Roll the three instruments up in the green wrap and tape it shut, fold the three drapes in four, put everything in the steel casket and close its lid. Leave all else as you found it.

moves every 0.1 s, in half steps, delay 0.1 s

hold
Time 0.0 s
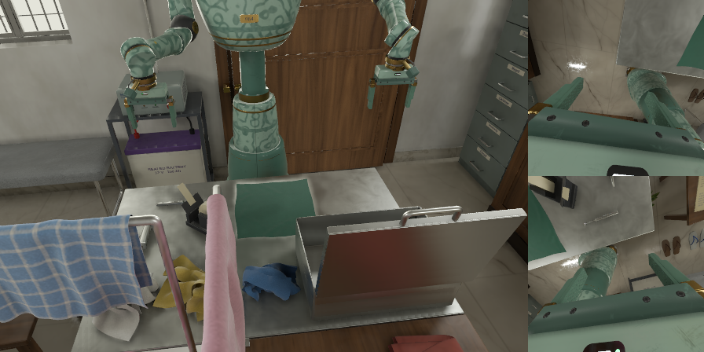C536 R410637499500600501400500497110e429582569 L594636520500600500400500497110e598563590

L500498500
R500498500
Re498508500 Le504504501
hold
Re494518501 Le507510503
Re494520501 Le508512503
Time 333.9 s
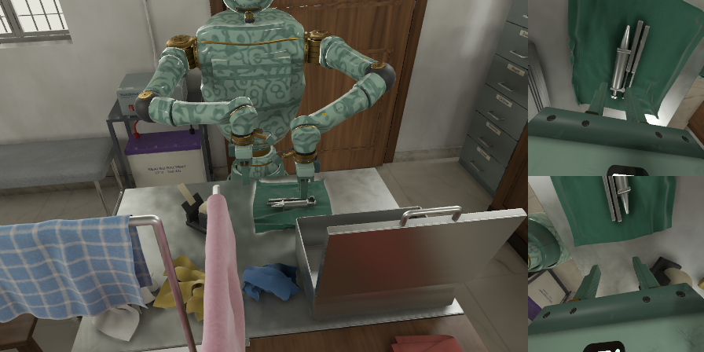C536 R479673479500600500504500400057e411621500 L522683470500600500499500600030e580607509

R520510457498470500497 L525494478500532500500
R520510457498470500500 L525494480500532498500
R522510458498470500496 L525496480500532498504
R522510456498472500500 L527496478500532500500
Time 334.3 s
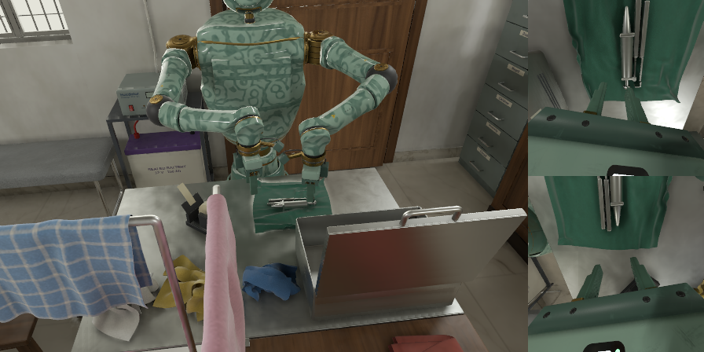C536 R483676468500600500528500404050e419624500 L528682465500600500526500597033e582609510

R520510457498472500497 L527494478500532500500
R520510457498470498500 L525494480498530500500
R520510459498470498497 L525496480498530500503
R520510459498470500500 L525496478500532500500
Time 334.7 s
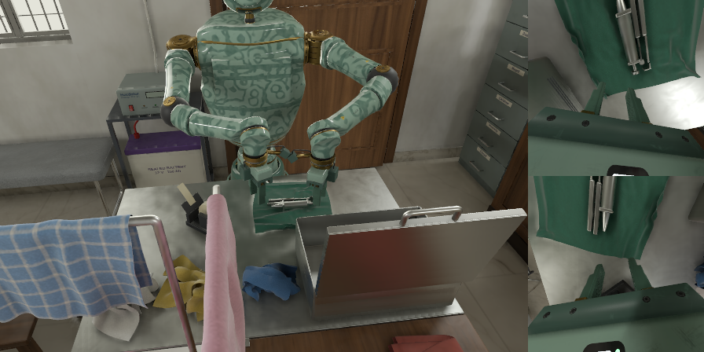C536 R488678458500600500548500412043e429625500 L534681460500600500548500588037e583610511

R520510459498472500500 L523494480500530500500
R512506474498484500500 L514496488500518498500
L506498497500506498500
hold
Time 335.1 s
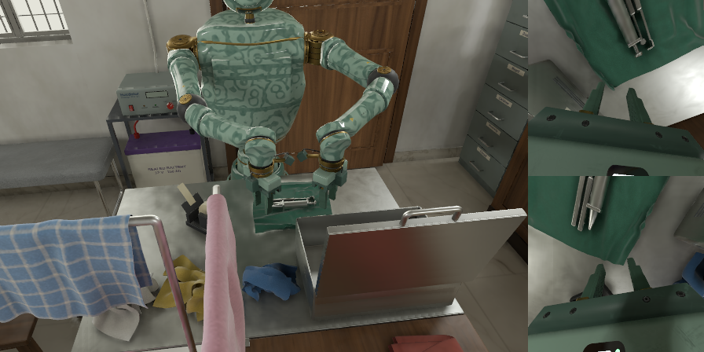C536 R491681451500600500564501423040e441624502 L539681456500600500564500576040e583611512

hold
R500506498500496500497 L502506498496488501497
R497512494500494500495 L505512493492476503494
R495516493500494498500 L505514493492472503500
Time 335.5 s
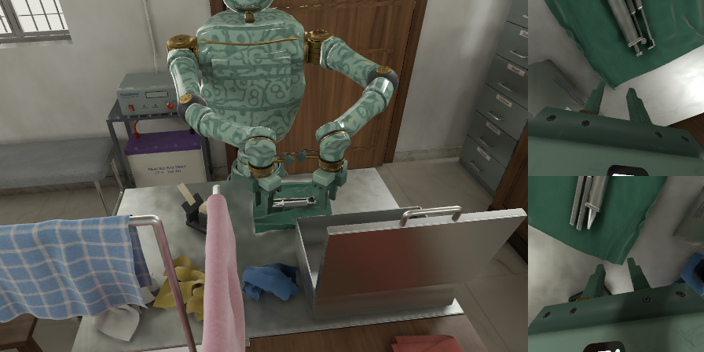C536 R491681450500600500565500424037e441624502 L539681456500600499562500578037e583612512

R495516495500494498497 L503514493492472501500
R493514495500494500500 L503514492492472501500e502498502
R495514493500494500497 L505514491492474503495
R497514492498494500500 L507512491492474503500
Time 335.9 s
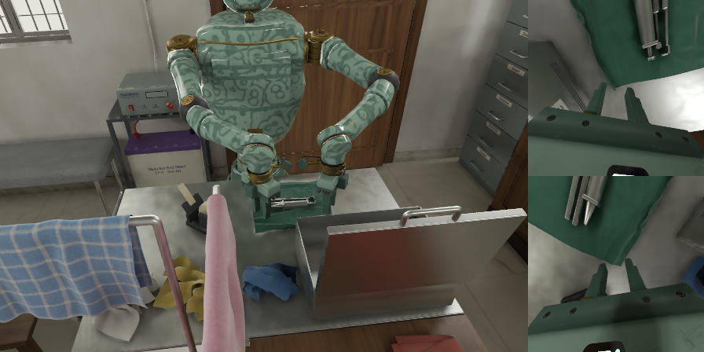C536 R490685449500600500568500427032e442625503 L540685454500600494544506590034e584613512

R495514493498494500500 L505514493492472501497
R493514493500494500500 L505514493492472501500
R493516495500494500500 L503514493492476503500
R498518498 L503518495494486501500
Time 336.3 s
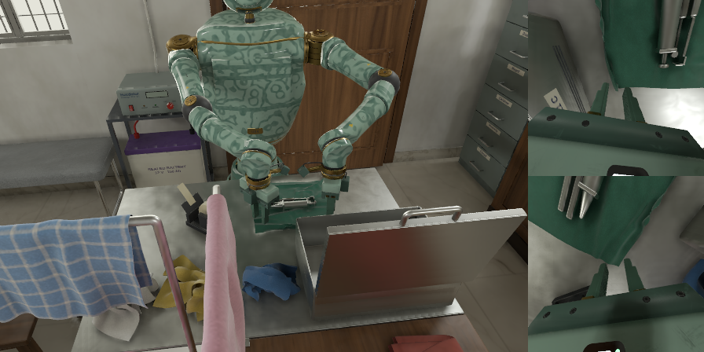C536 R489688447500600500571500430029e444625503 L541688452500599488525512596026e585614513

R500518500500498500497 L502522500498494500500
R500520500 L500522502
R500520500 L500520500
R500520500 L500522500
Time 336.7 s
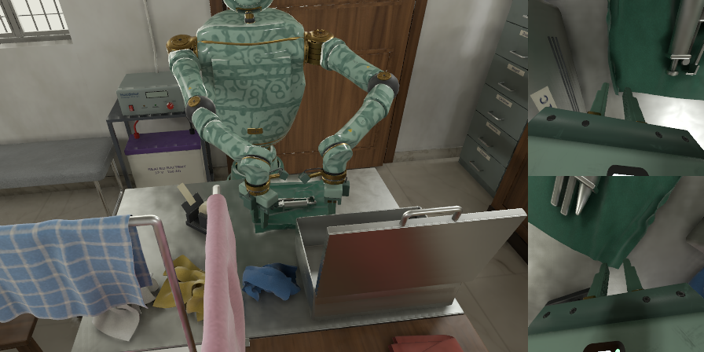C536 R488693447500600500573500432026e446626504 L541693451500599486517514597026e585616513

R500518500 L498520502
R500510500 L498512502
hold
hold
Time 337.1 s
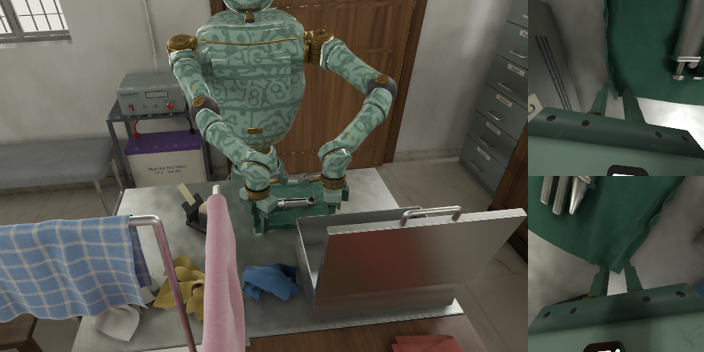C536 R489696447500600500573500432026e449627506 L541696451500599486517514597026e584618513

hold
L500502502500502500492
hold
hold
L500502500
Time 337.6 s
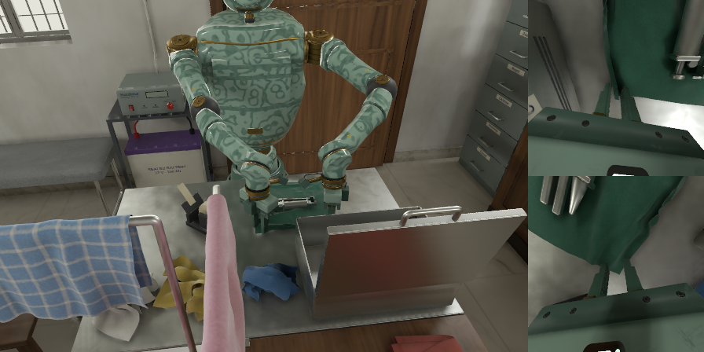C536 R489696446500600500573500431026e449627506 L541696451500599486518514597018e584618513

hold
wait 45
L500502502500500498491
hold
hold
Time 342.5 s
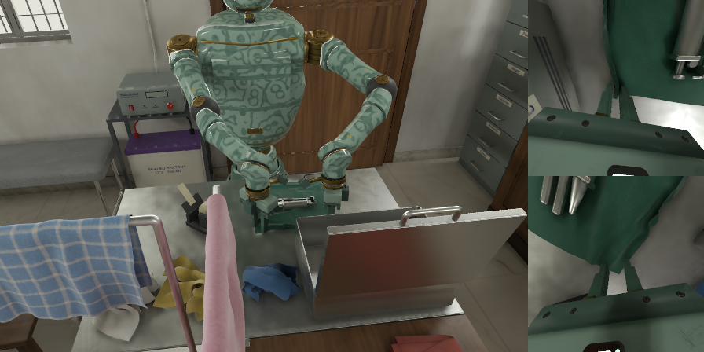C536 R489696446500600500573500431026e449627506 L541697451500599486518514597013e584618513

hold
L500500500500500500495
hold
hold
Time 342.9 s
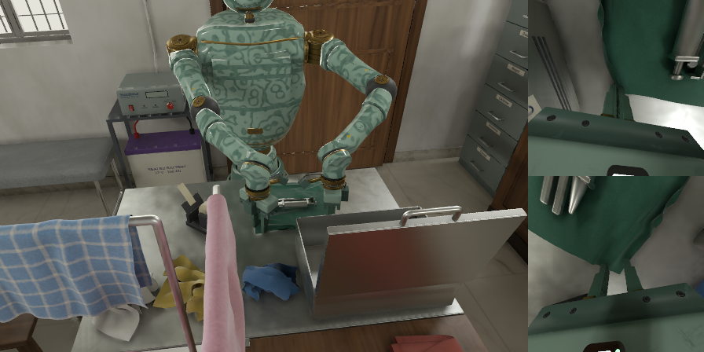C536 R489696446500600500573500431026e449627506 L541697451500599486518514597002e584618513

hold
hold
hold
L500502500
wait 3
R500502502
R500504502
R500504500
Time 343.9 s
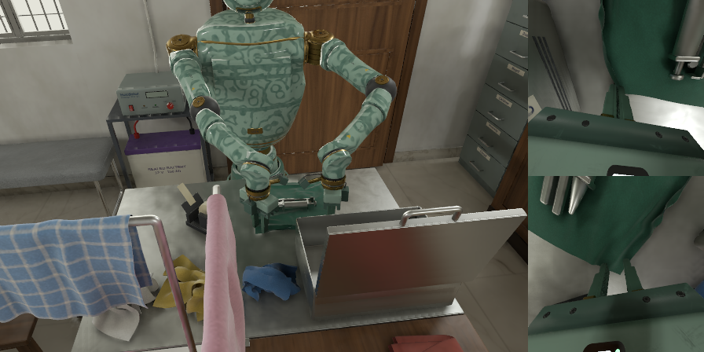C536 R489697447500600500573500431026e449627506 L541697451500599486518514597002e584619513

R500504500
R500504500
R500506500
hold
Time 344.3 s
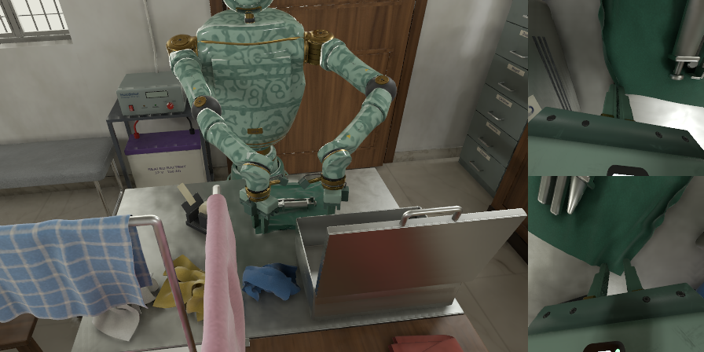C536 R489697447500600500573500432026e450627506 L541697451500599486518514597002e584619513

R500506500500500500492
R500504500
hold
hold
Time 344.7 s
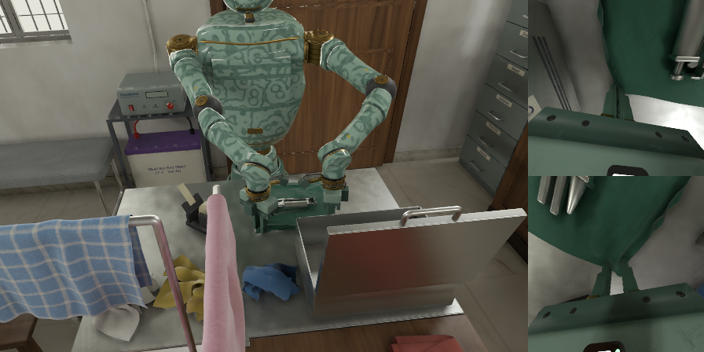C536 R489697446500600500573500432018e451627506 L541697451500599486518514597002e584619513

hold
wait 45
R500506502500500500491
hold
R498504502
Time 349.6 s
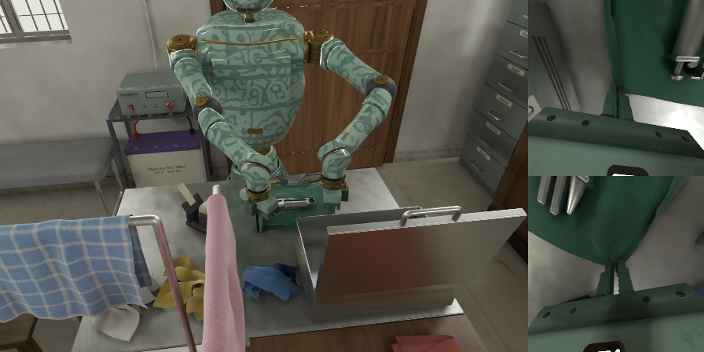C536 R489697446500600500573500432009e451627506 L541697451500599486518514597002e584619513

hold
R500504500500502500495
R500506500500502500495
hold
